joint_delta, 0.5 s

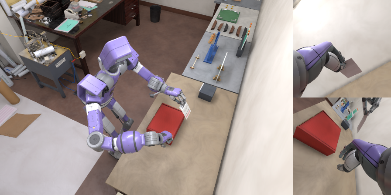R joints 98 55 -66 90 101 -62 -55, 575 -206 161, 28 -1 -96, 20 98 5, 24, tips 15 27 124, 24 66 125, 6 66 126, -10 40 66. L joints 73 13 -42 124 -13 -88 42, 576 24 303, 71 -3 -70, -70 2 -71, 0, tips 15 -40 123, 23 -50 125, 7 -51 124, -10 -43 56. Torso joints 439. Base. Camera 706 -748 1269, -28 57 -77, 89 45 1

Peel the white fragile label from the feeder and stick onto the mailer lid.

R500500500501499500501499t500500500i500499500m500500500 L427469363460355526607500t501489496i498508497m499506497r500500500 B500500500
